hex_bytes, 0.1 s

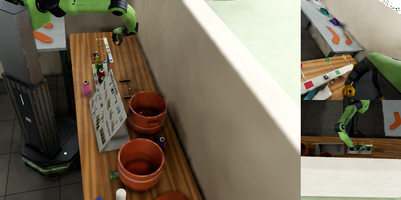R -131 1004 1603, -10 98 16, -68 -18 71, 19, tips 14 27 124, 24 61 125, 6 62 125, -10 44 55. Camera 1316, 6 69 72, 100 -9 0

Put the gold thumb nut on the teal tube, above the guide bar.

8648417FE80585379AF54800800800800800800800800800800800800
